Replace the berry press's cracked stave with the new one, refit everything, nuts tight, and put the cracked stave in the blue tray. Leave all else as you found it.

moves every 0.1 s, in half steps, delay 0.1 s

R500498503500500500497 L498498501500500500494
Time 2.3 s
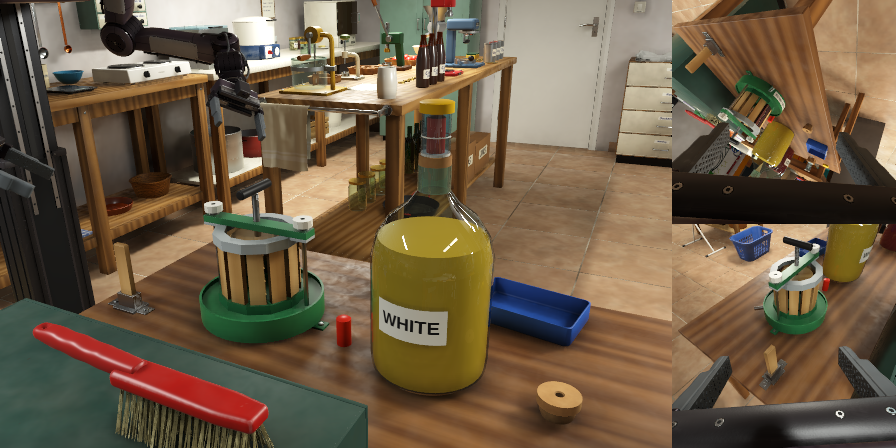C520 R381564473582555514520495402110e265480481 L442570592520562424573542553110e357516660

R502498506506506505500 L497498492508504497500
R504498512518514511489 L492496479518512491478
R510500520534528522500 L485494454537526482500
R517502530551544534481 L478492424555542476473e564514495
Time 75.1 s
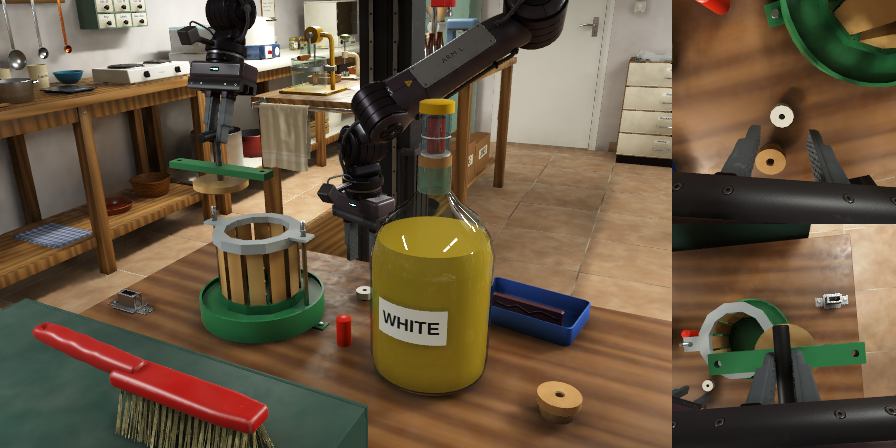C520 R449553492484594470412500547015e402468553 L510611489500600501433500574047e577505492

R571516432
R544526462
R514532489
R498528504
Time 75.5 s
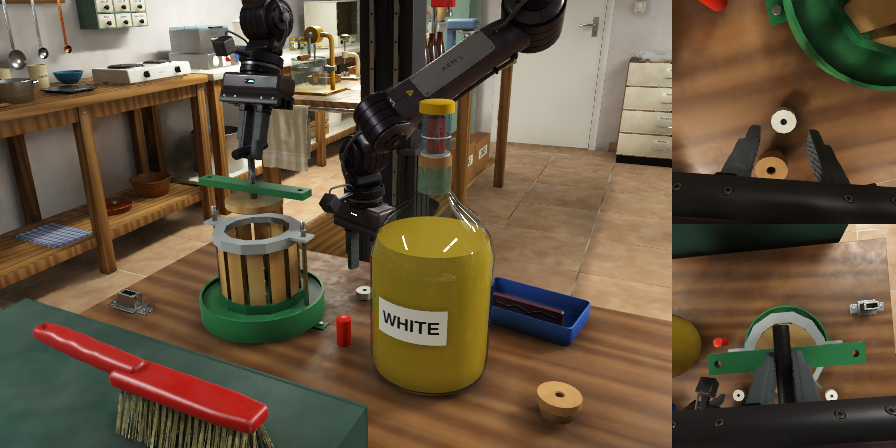C520 R465559476484594470412500547015e417472538 L510614488500600500433499574047e576505492

R495518506
R498512504
R501510502
R502504503
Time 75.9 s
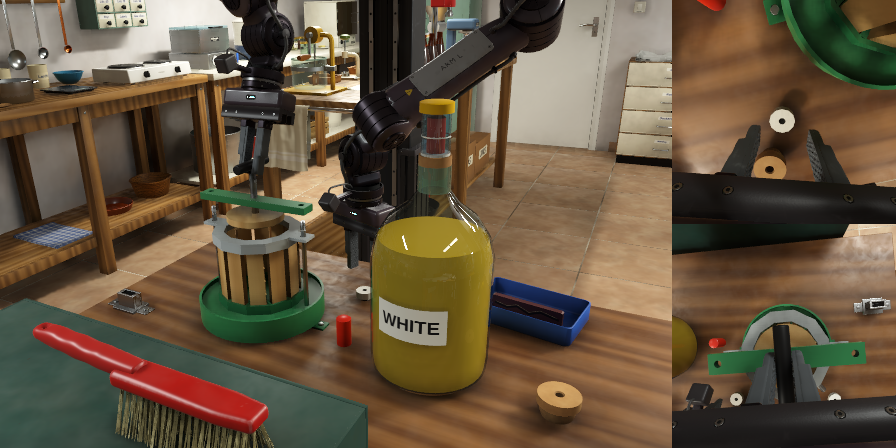C520 R464563477484594470412500547015e417474539 L510613489500600500433500574047e576505492

hold
L500498503
R498496504
hold
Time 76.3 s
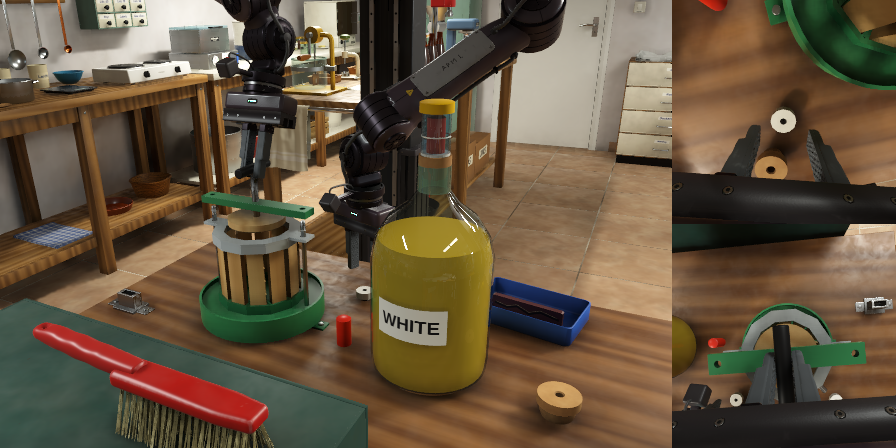C520 R464564477484594470412500547015e418474539 L510613488500600500433500574047e576505492

hold
L498500504
R499496506
L498498504
hold
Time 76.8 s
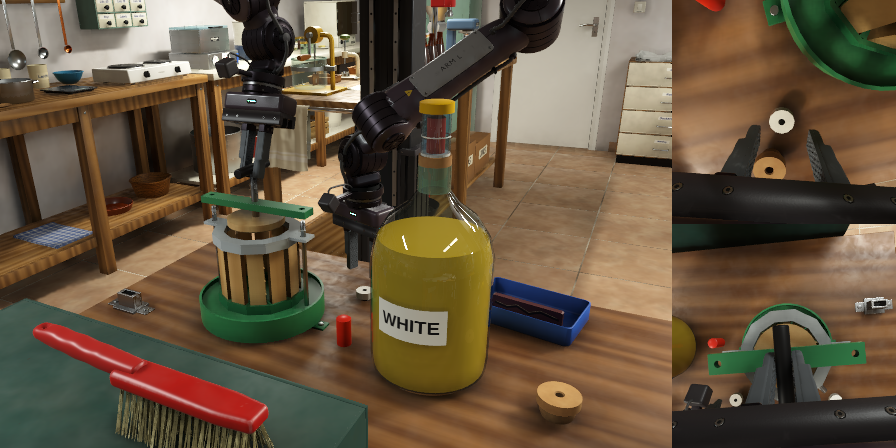C520 R464565477484594470412500547015e417474539 L510614489500600500433500574047e576506492

hold
hold
R501500502
R502504503
R501508504
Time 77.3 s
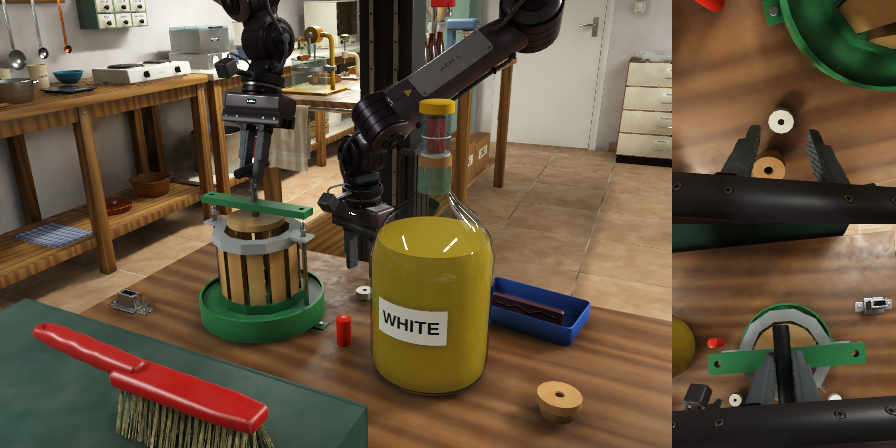C520 R464565477484594470412500547015e418475539 L509613489500600500433500574047e576506492

R500508503
R500510503
R500514503
R500516503
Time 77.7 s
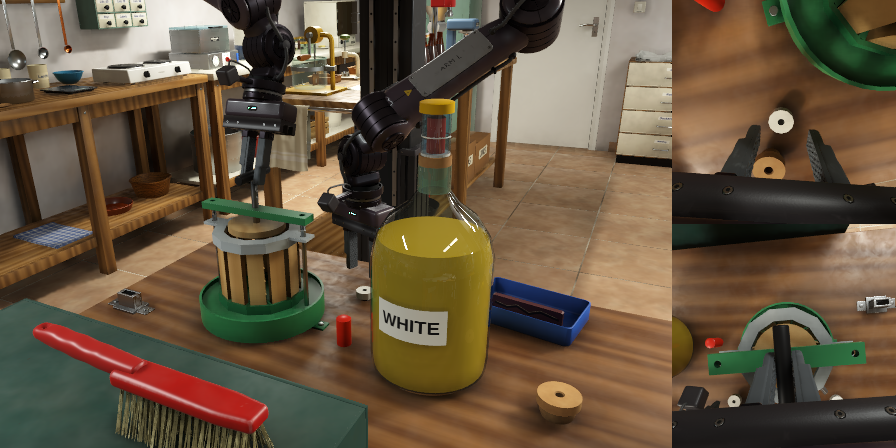C520 R464568477484594470412500547015e418476539 L509613489500600500433500574047e576506492

R501516504
R501514504
R500512503
R500506503
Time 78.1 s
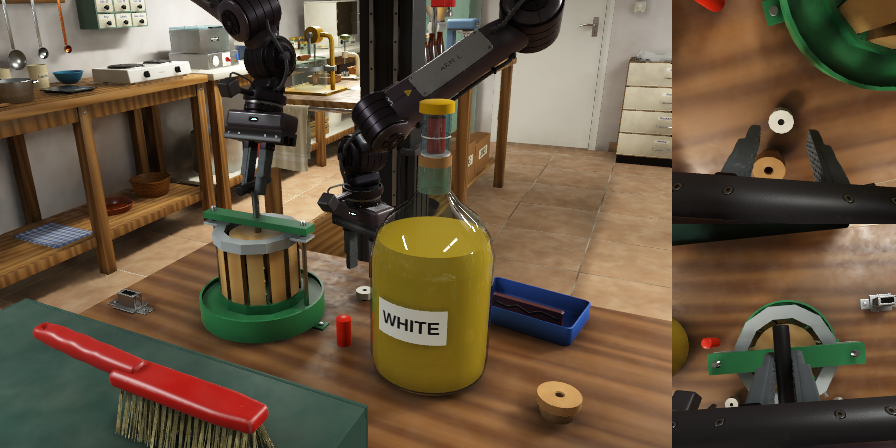C520 R464572477484594470412500547015e419477539 L509613489500600500433500574047e576506492

hold
hold
R500500503500500500531
hold
hold
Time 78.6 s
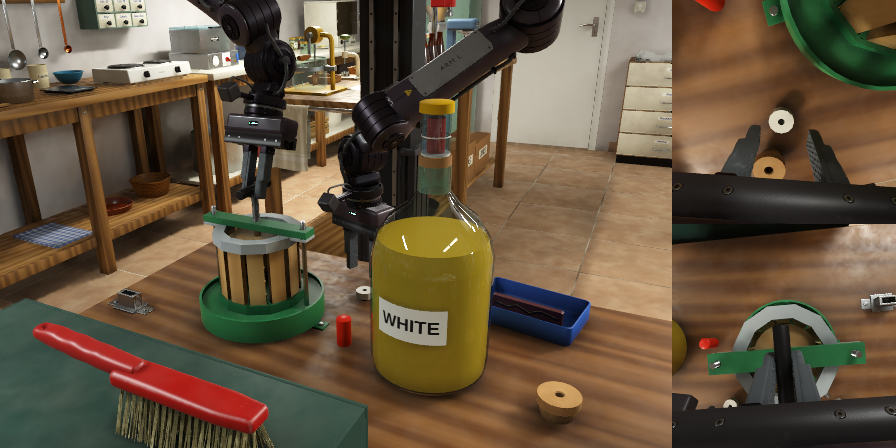C520 R464573477484594470412500547015e419478539 L510613489500600500433500574047e576506492

hold
hold
hold
hold
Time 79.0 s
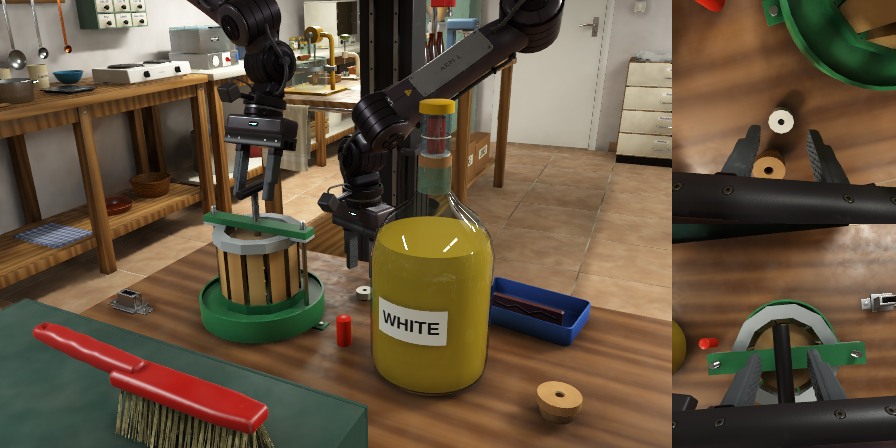C520 R464574477484594470412500547046e419478539 L509613489500600500433500574047e576506492

hold
R503480508
R506462518
R505444534504490502500
R504442555511474504500
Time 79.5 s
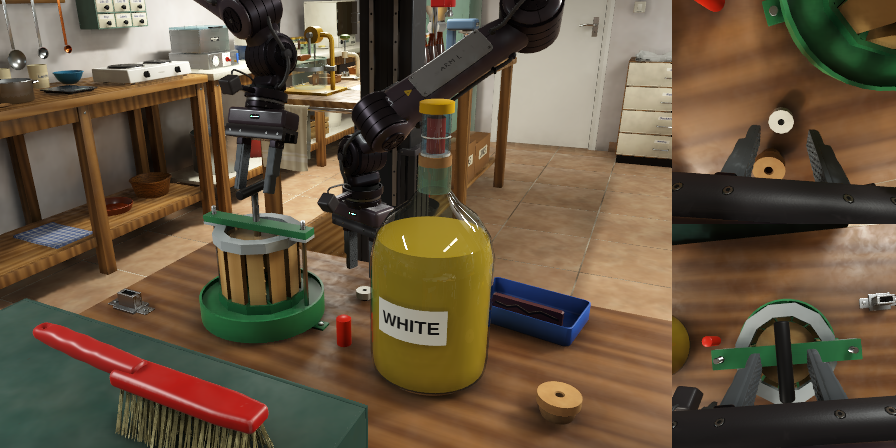C520 R465570478484594470412500547046e418477539 L509613489500600500433500574047e576506492

R493472580522446506500
R481514602532422509500
R476552605532416506500
R479576598527422502500
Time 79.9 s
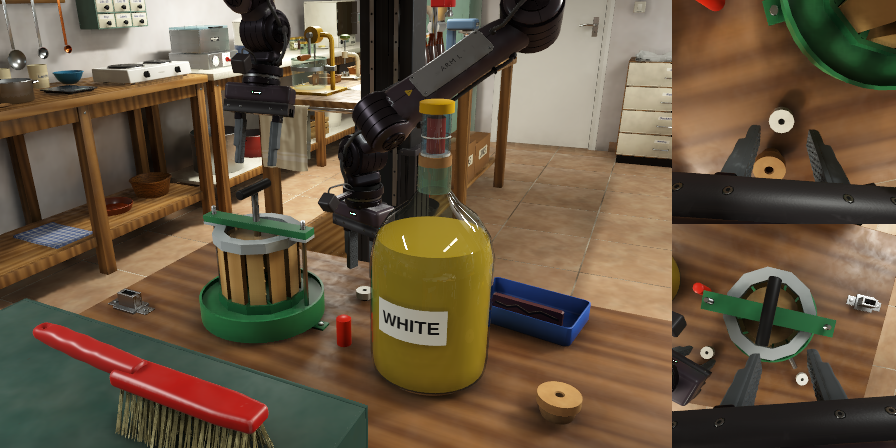C520 R463564494489597479401491510046e411471544 L510613489500600500433500574047e576506492

R482592583522432499500e486518525
R487600572519440498500e498522514
R488604564515446496500e506528508
R490606560514450495500e512536506 Le492496493
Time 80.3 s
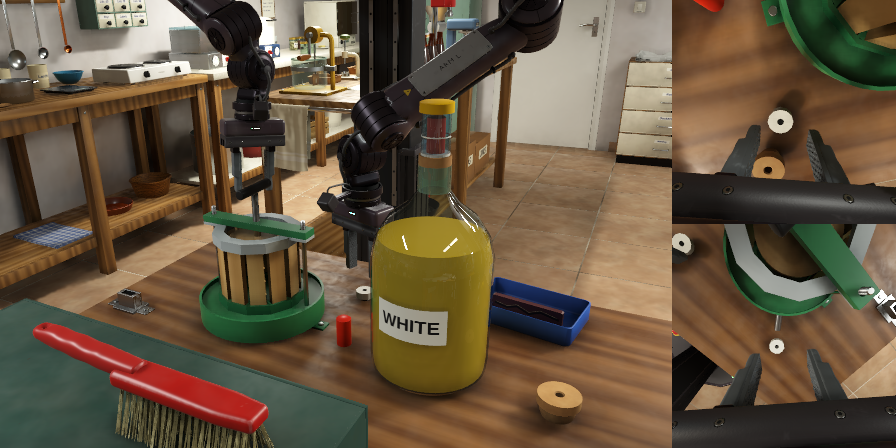C520 R459584513496600493410493457046e407475549 L509613489500600500433500574047e576505492

R490604543509464496500
R495598524505480496500
R500574510502490499500
R501546504
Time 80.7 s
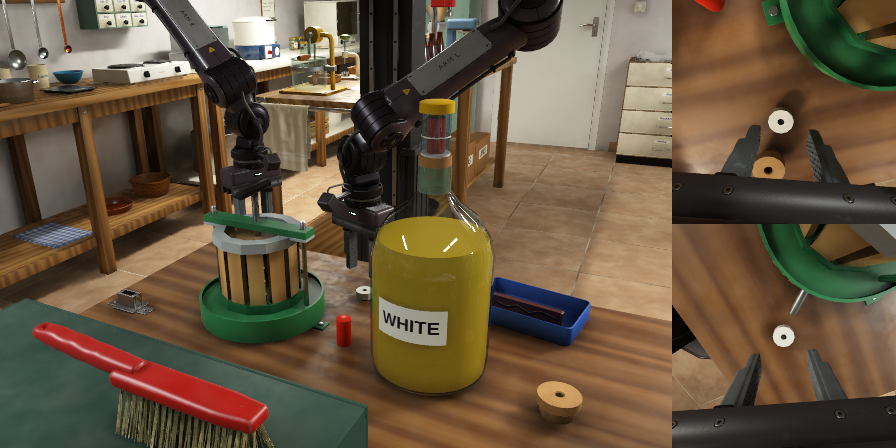C520 R457607522500600500425500434046e412484550 L509613489500600500433500574047e575505492

R498520501
hold
R501498502
hold
hold
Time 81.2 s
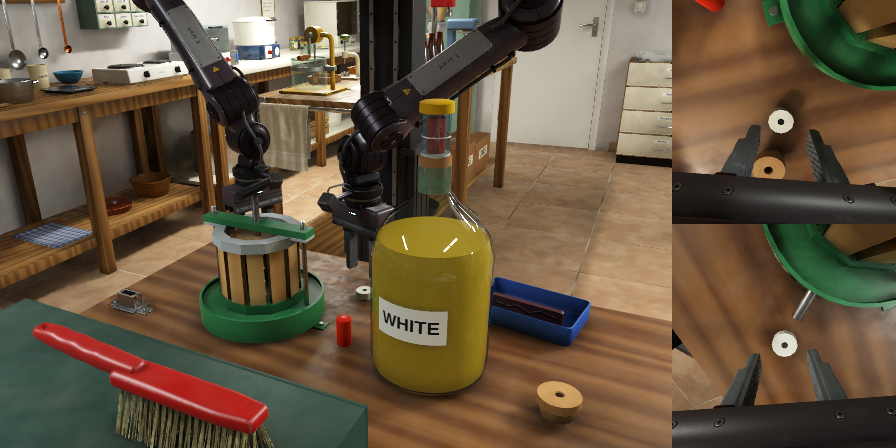C520 R457613522500600500426500433046e415488550 L509613489500600500433500574047e575505492

hold
hold
R501498502
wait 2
R501512502 L501512502
R500528503e512522506 L503526500
R500540503e518536514 L503540500
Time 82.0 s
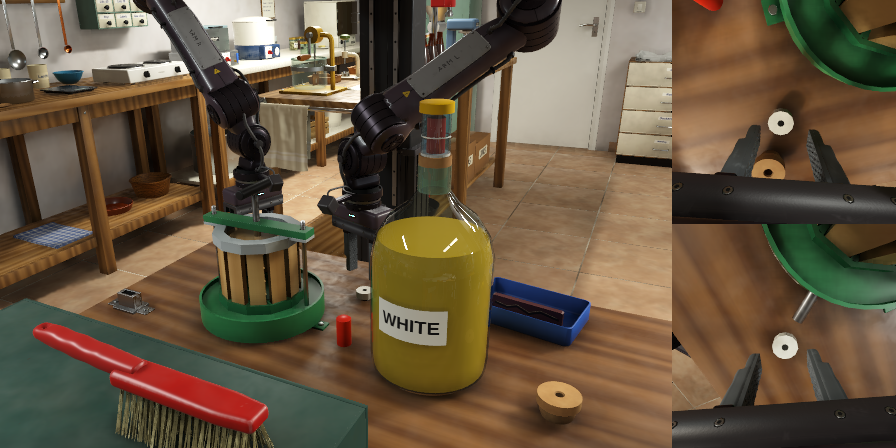C520 R457615522500600500426500433046e415488550 L509615489500600500433500574047e575505492

R498546501e524536512 L503546500
R498542501 L501540502
R500530503 L501528502
L501512502
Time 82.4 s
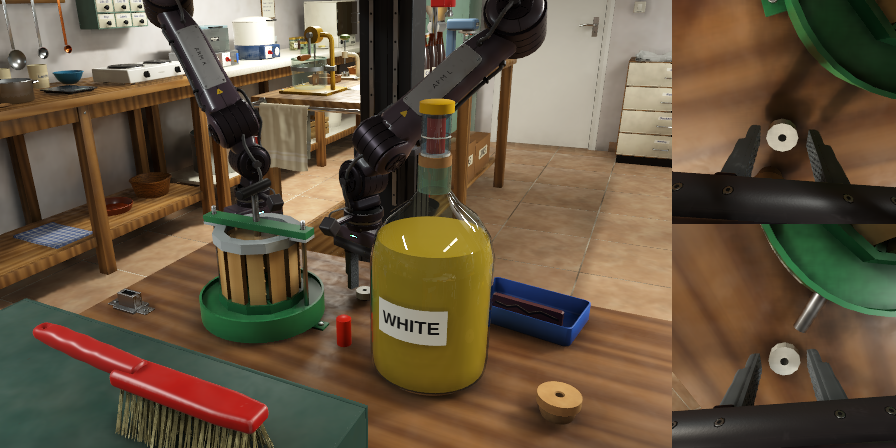C520 R457625522500600500426500433046e420495552 L510624488500600500433500574047e571508494

R501502502 L501502502
hold
R501498502500500500473 L498498501500500500472
L498498501
hold
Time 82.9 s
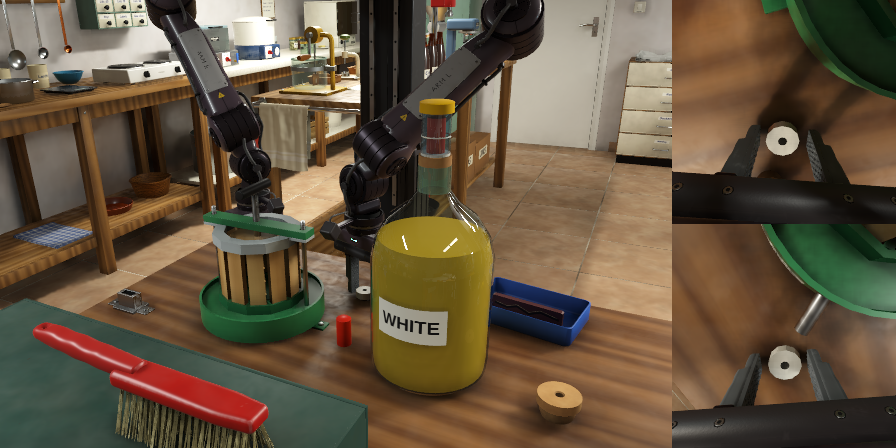C520 R457626522500600500426500433046e421497552 L510626488500600501433500574047e570509495

hold
hold
hold
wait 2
R500482503 L501482502
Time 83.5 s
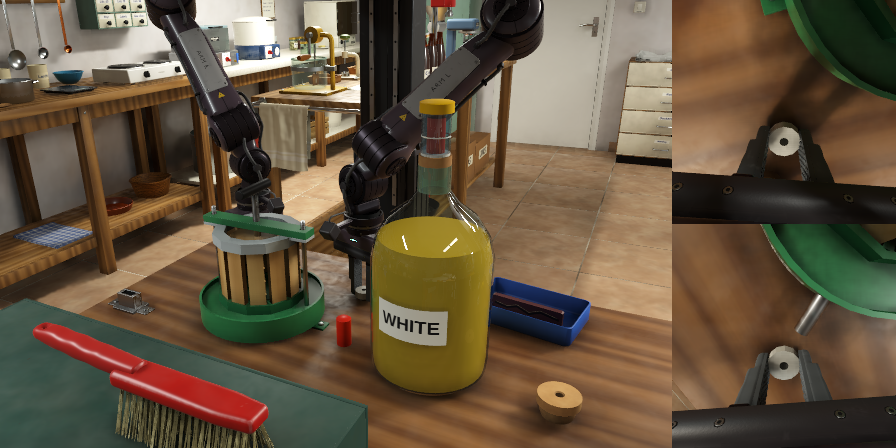C520 R457625522500600500426500433029e421497552 L510626488500600501433500574029e570509495

R498460501 L500462500
R496428495500496500500 L488434491500496500500
R496402488500488500500 L477410482500490500500
R490392470500470500500 L466398475500486500500
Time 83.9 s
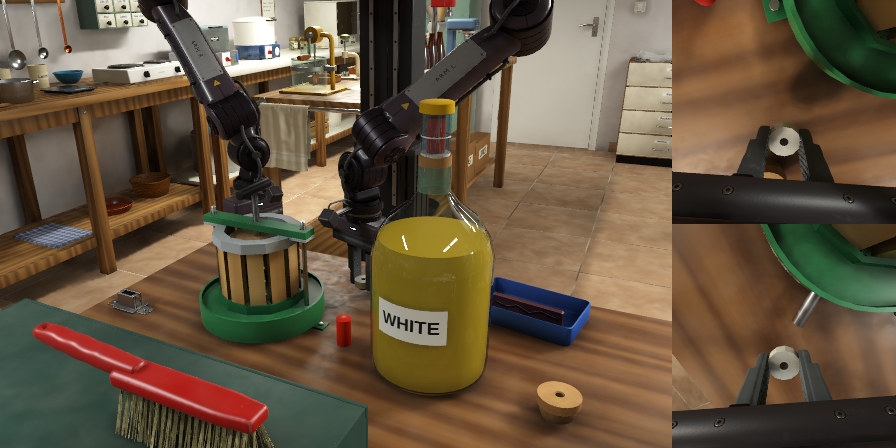C520 R457617522500600500427500432029e416491552 L509618487500600500432500573029e573506493

R482394453500452500500 L461396472500484500500e482478473
R477396442500442500500 L458396467500482497500
R476398438501438502500 L455398464502482499500
R474404432501432502500 L450402463500480500500e450466463
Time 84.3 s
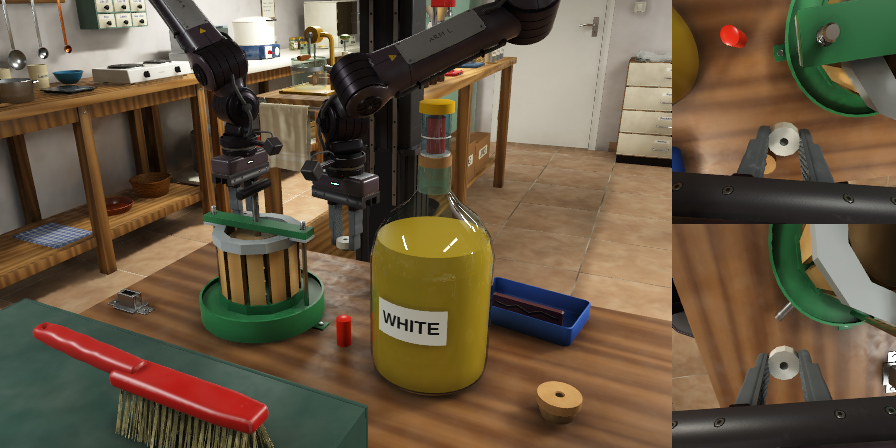C520 R453594512500600500452500412029e409475547 L501595481500600500424500565029e572502488

R473412428502426499500 L444406459500480500500e439442448
R471422422502420499500 L442416456500478500500e432430449
R473436423500424500500 L447434460500478500500e434432459
R483478450498450501500 L468476477500486500500e455456476
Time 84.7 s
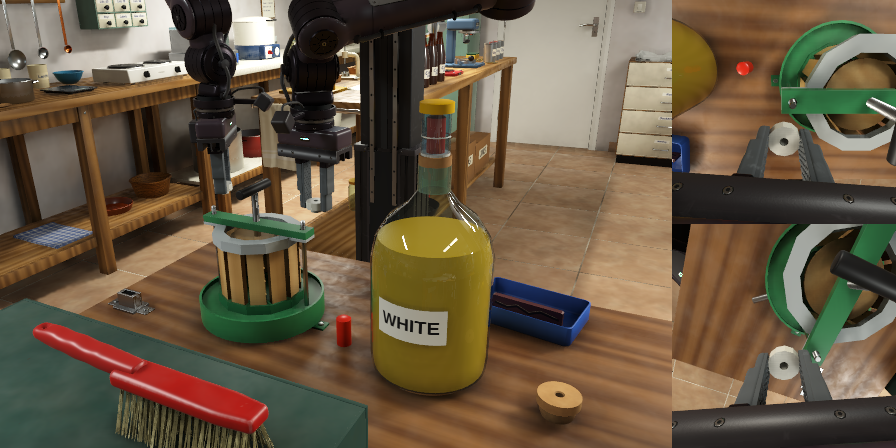C520 R447574496500600501506501400029e410458541 L489575471499600500415499552029e561491478

R494518482498478501500 L491516494e476482491
R500528500 L501526502e487498500
R501520502 L502518503
R502516503 L502514503
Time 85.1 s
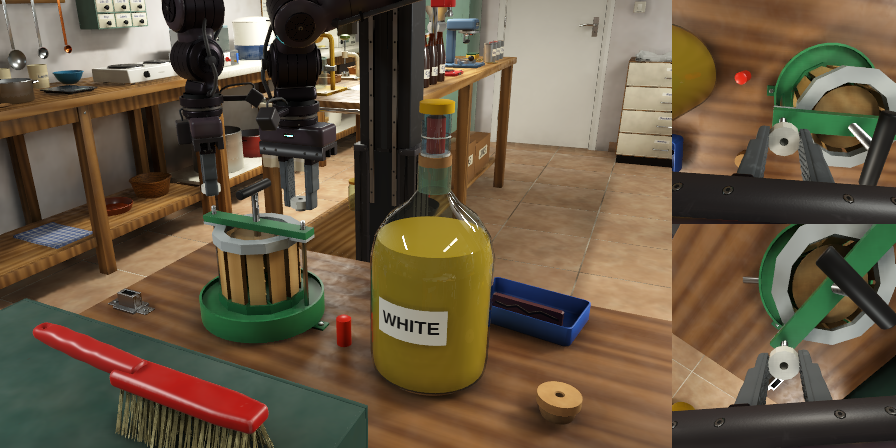C520 R445575489500600500530500404029e414457537 L484575468500600500412500547029e555485475

R500514503 L501514502
R500508503 L500508503
hold
hold
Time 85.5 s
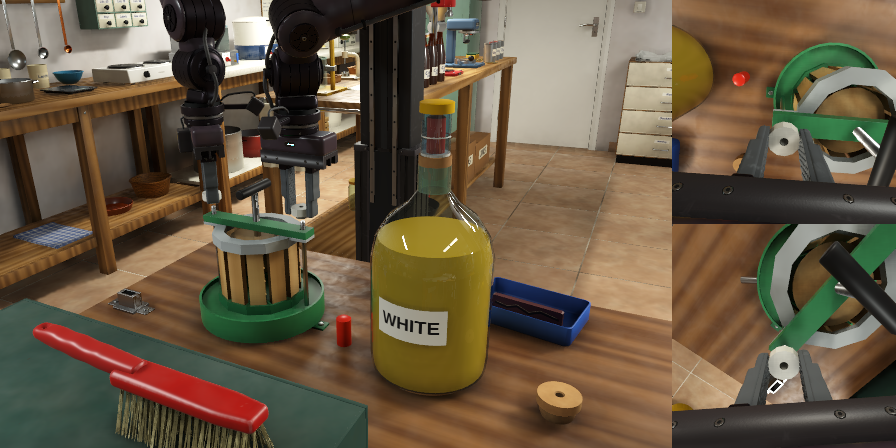C520 R445577489500600500529500404029e415459537 L484578468500600500412499547029e555486476

hold
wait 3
L503498500
hold
hold
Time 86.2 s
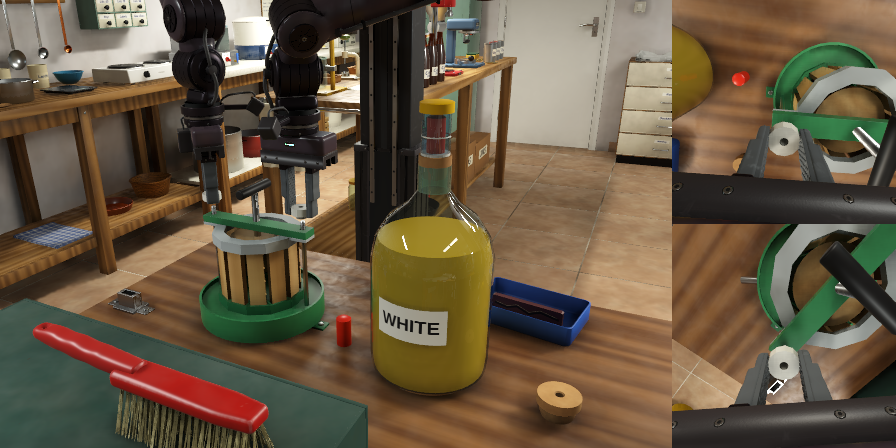C520 R445577489500600500529500404029e415459537 L484578468500600500412499547029e555486476

hold
R501502502 L501502502499500498500
R501508502 L501506502
R501512502 L502510503499500498500
R501514502 L502514503
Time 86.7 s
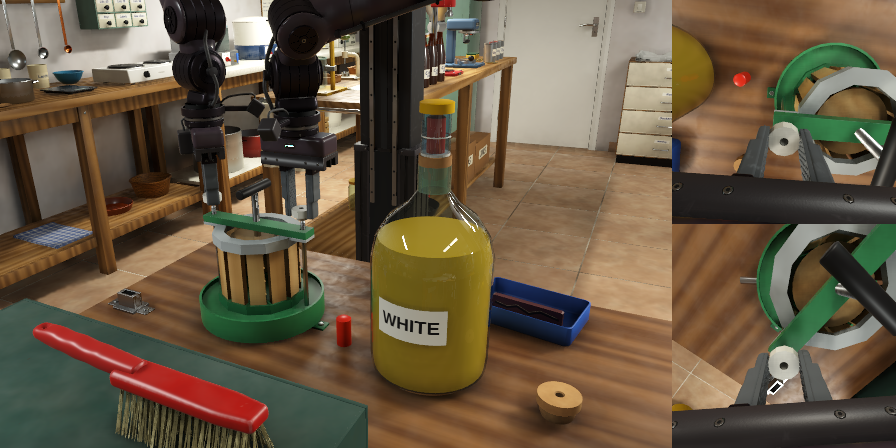C520 R445578489500600500529500404029e415459536 L485578467500600500412500547029e554486476

R502516503 L501516502
R500516503 L501514502
R500508503 L501508502
hold
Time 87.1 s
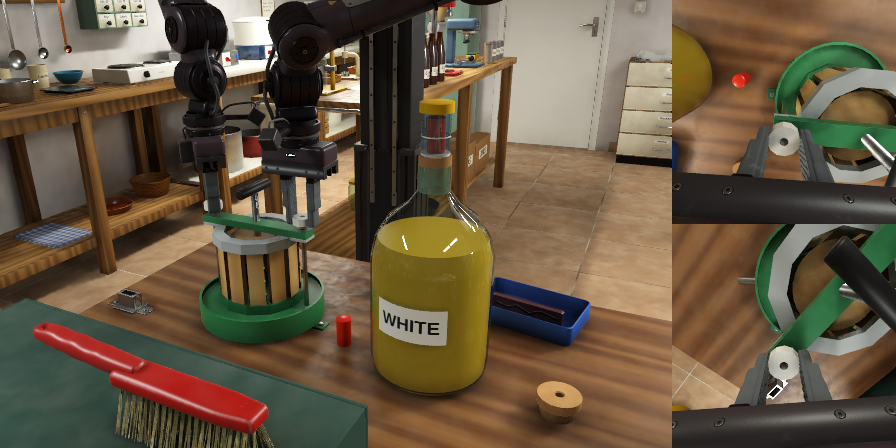C520 R445582489500600500529500404029e416461536 L485582467500600500412501547029e554487477

hold
R500506503500548500500 L500504503500546500500
R500506503500594500500 L501504502500594500500
R500506503500610500500 L501504502502612499500e483472488
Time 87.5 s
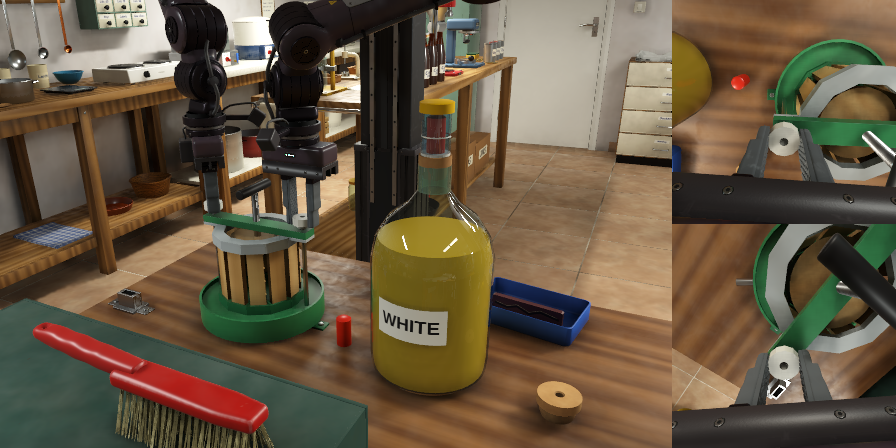C520 R445582489499600500516500401029e416463536 L485582467500600500419501558029e553487476

R500504503500612500500 L501504502502612499500
R500504503499614498500 L502502503502612499500
R500504503500614500500 L502502503502614499500
R500504503500614500500 L502502503502614499500e478472491
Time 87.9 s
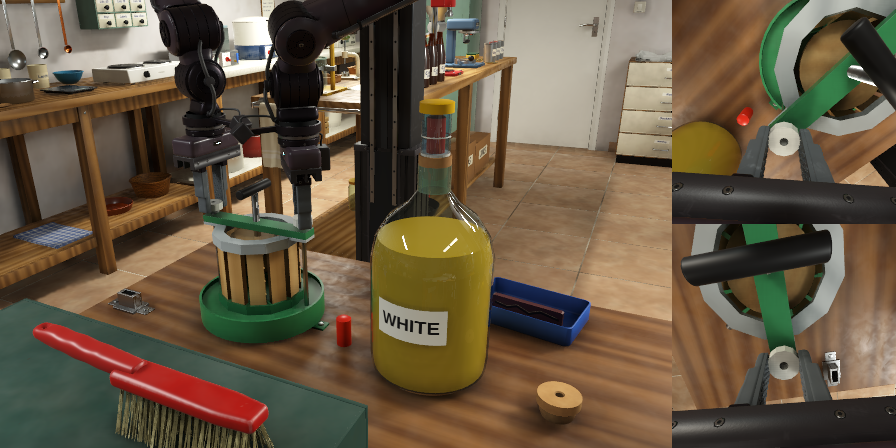C520 R445582489500600500430500429029e413472542 L485582467500600500499500600029e551480473

R500504503499614498500 L502502503502614499500
R500504503500612500500 L502502503502612499500
R500504503500612500500 L502502503500612497500
R501504502500614500500 L502502503500612497500e472466496
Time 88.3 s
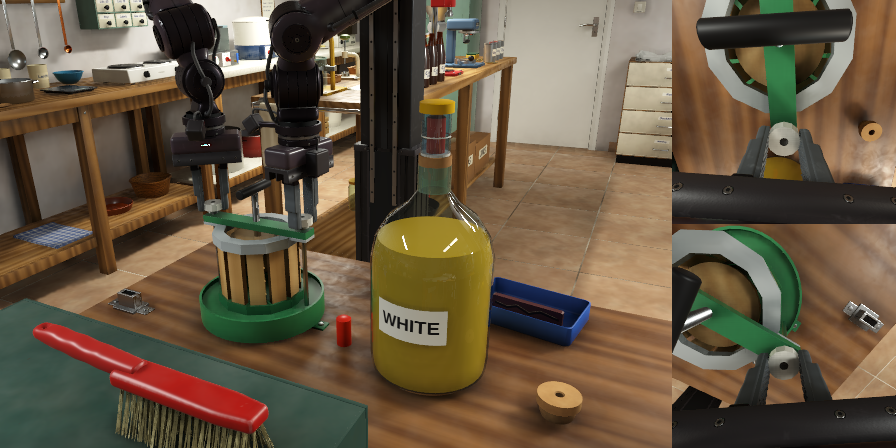C520 R445582489500600501400500495029e412477545 L485582467500600500567500574029e549475471

R501504502500614500500 L502502503500612497500
R501504502498614501500 L502502503500614497500
R501502502500612500500 L501502502500612497500
R501502502500612500500 L501502502499612498500
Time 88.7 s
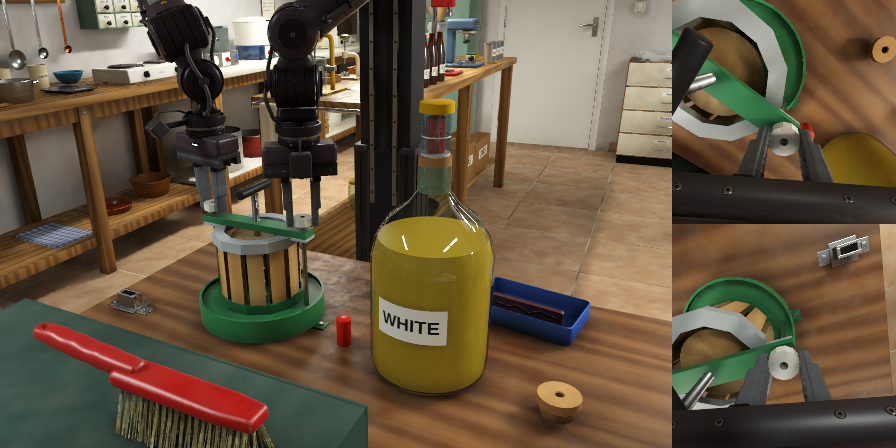C520 R445582489500600500430500572029e413484549 L485582467500600500600500499029e544468470

R501502502500614500500e509522508 L501502502499612498500
R501502502500614500500 L501500502499612498500e475484504
R501502502500612500500 L501500502499612498500e490500503
R501502502500612500500 L501500502499612498500e492504503
